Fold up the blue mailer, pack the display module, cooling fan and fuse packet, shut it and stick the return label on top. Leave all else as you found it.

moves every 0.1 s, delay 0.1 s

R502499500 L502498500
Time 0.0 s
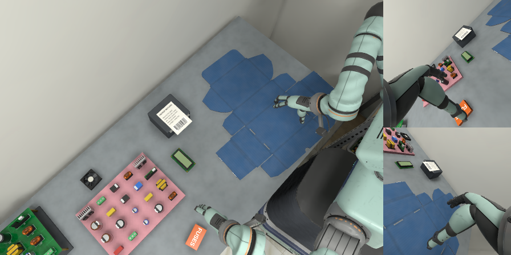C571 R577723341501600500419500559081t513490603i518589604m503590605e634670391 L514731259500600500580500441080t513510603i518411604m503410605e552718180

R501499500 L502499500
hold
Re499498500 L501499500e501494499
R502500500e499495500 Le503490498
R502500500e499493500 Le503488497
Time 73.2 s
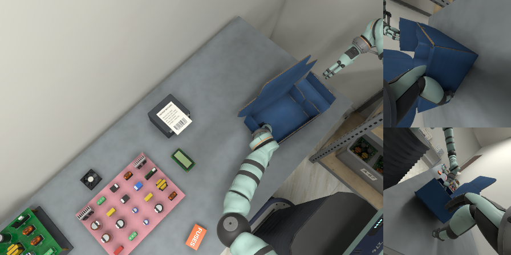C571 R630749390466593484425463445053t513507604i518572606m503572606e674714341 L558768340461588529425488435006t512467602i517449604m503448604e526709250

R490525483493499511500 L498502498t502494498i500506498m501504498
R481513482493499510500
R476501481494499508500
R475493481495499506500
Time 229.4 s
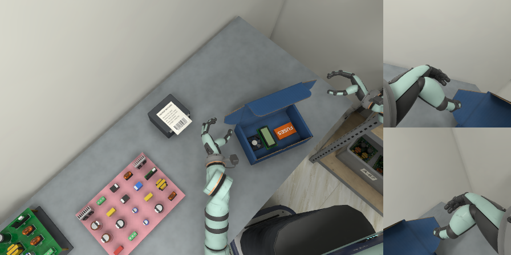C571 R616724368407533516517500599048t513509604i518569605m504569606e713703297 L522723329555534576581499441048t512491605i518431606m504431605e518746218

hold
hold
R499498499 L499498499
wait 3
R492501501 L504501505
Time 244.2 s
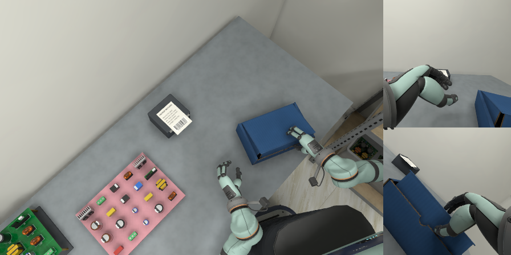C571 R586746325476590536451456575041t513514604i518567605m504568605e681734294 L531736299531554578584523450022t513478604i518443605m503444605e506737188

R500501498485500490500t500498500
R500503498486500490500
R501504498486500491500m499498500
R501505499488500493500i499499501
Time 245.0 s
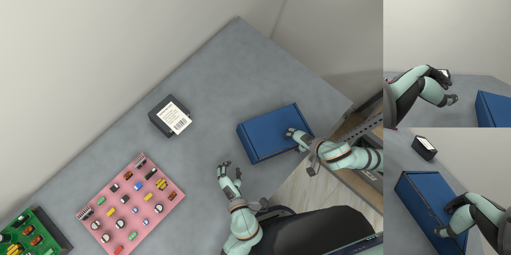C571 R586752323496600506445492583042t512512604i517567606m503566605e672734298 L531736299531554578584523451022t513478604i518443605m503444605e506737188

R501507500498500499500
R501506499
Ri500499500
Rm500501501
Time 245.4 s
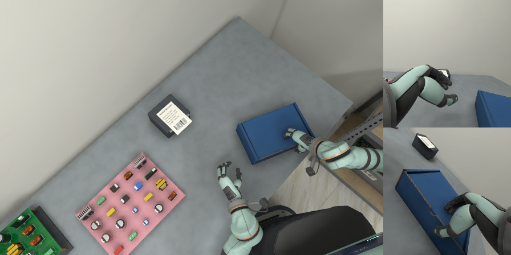C571 R586752323496600506445493583042t512512604i518568605m503566604e672734297 L531736298531554578584524451022t513478604i518443605m503444605e506737188

hold
Ri500498501
hold
Ri500497501m501501502 L501499501
L501499502
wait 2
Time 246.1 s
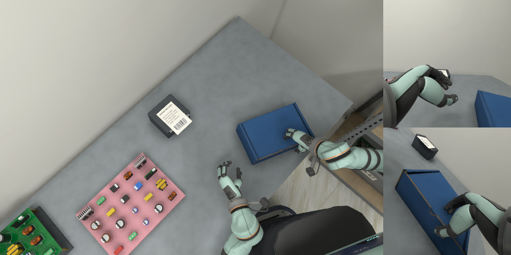C571 R586752323496600506445492583042t512512604i518567606m503566605e672734297 L531736299531554578584523451022t513478604i518443605m503444605e506737189

Ri500497500
Rm501502501
R500500499 L496499504499499504500t500504500i500496500m500496500
R500489499e495497506 L490500511497497510500e495502516
R506476504498503499500e494495508 L485501518495495516500e495504526
R518469511497508498500i500501500m499500500e497494507 L481502523494493522500e497505531
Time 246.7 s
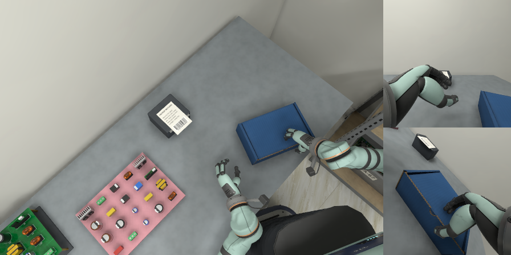C571 R587749323497600505446494584042t512512604i518565606m504568606e670733299 L528737302522559577582531452028t512481604i518440605m503440605e505738195

R524473513497510498500m499499499 L480503524494493524500e499504533
R524483512497509498500 L480503524493493524500e498503533
R518491508498507499500 L479503525493492525500e498501533
R508496504 L478504525493492525500e498499532
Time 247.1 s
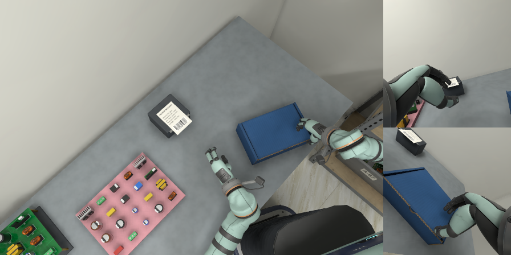C571 R596740328499600500457499590042t512512604i518566606m503567605e672732301 L517739313490569571572555457030t512482604i518439605m503440605e504739210

L478505525493492524500e498497531
L478505525494493524500e498496531
L480504523494494522500e498495528
L484503518495494518500e499495523
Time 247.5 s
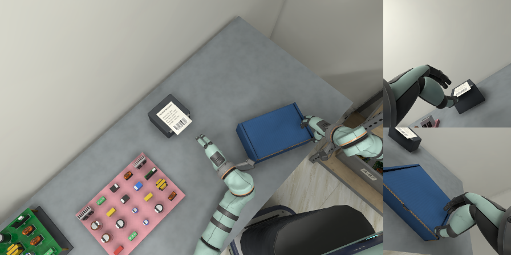C571 R597739329500600500459500591042t512512604i518566606m503567605e672732301 L506742325457566561552574457030t512482604i518439605m503440605e503737223

L490501511497496512500
L497499504
L500499500
L500499499500500500500
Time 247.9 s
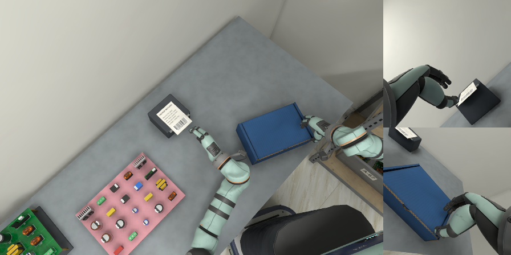C571 R597739329500600500459500591042t512512604i518566606m503567605e672732301 L502743329444561556543579456030t512482604i518439605m503440605e503736227

hold
hold
R501499499 L501498499
R501499499 L501499498
R501499500
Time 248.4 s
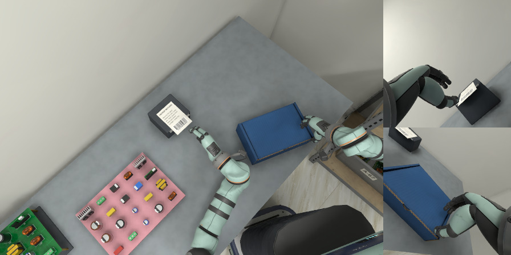C571 R597740329500600500459500591042t512512604i518566606m503567605e672732301 L502743329444561556543579456030t512482604i518439605m503440605e503737227

hold
hold
hold
L497506503502500502500
L493513508504500504500
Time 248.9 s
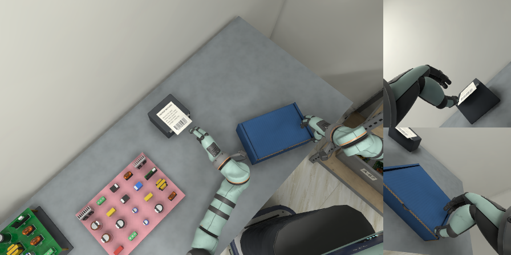C571 R597740329500600500459500591042t512512604i518566606m503567605e672732301 L501744330444560557542580457030t512482604i518439605m503440605e503737227

L490517510505500504500
L489519511505500505500
L489516511504500504500
L490510510503500503500
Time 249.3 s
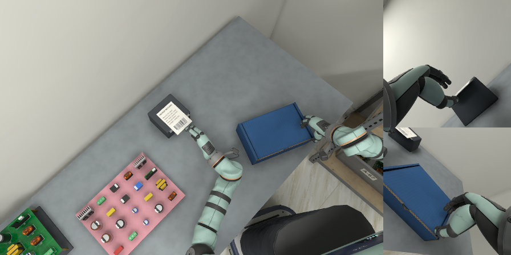C571 R597740329500600500459500591042t512512604i518566606m503567605e672732301 L497752334440553560537585463030t512482604i518439605m503440605e504737230

L490505510
L490502509
L491500509e496493510
L492499507
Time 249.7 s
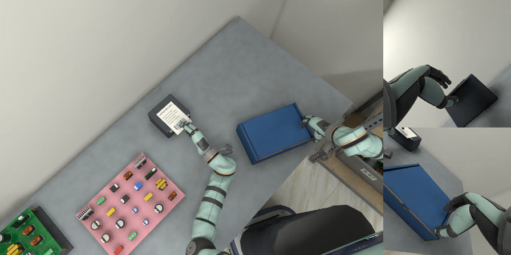C571 R597740329500600500459500591042t512512604i518566606m503567605e672732301 L492754339439550561535587464030t512482604i518439605m503440605e505736234

L495498504
hold
hold
hold
hold
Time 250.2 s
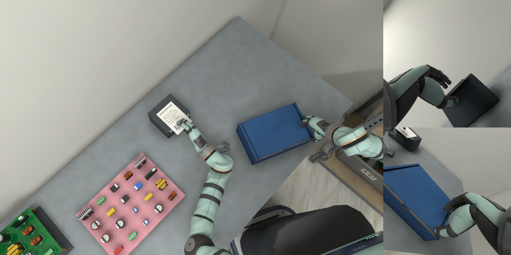C571 R597740329500600500459500591042t512512604i518566606m503567605e672732301 L490754341439550561535586464030t512482604i518439605m503440605e504734236

Rt500503500i500496500m500497500 Lt500497500i500502500m500503500
Rt500508500i500491500m500492500 Lt500495500i500504500m500505500
Rt500512500i500487500m500488500 Li500504500m500505500
Rt500511500i500493499m500489500 Lt500496500i500504500m500505500
Rt500504500i500495499m500495500 Lt500496500i500504500m500505500
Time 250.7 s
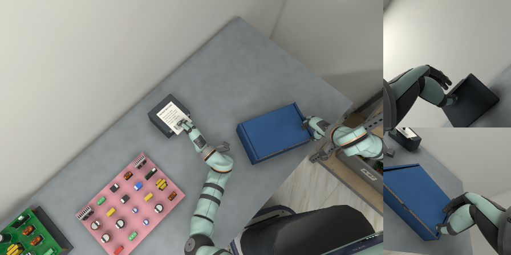C571 R597740329500600500459500591021t513522605i518555606m503556605e672732301 L490754341439550561535586464020t513477604i518443605m503445605e504734236

Rt500504500m500497500 Li500504500m500505500
Rt500502499i500497499m500500499 Lt500497500i500504500m500505500
Rt500501500i500499500m500499500 Lt500496500i500504500m500505500
Rt500502499 Lt500496500i500504500m500505500
